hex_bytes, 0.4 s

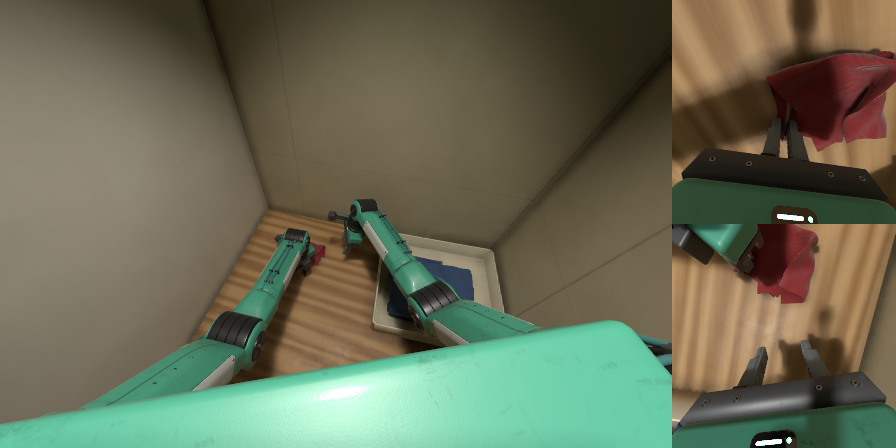R 34 816 538, -28 96 -2, -8 0 100, 50. L -130 892 471, 0 100 0, 70 0 71, 10. Base. Head -9 52. Camera 905, 0 79 62, 100 0 0

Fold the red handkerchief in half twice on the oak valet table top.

8008008008008008008B97FF80C7FF800800800F3B800800800800800
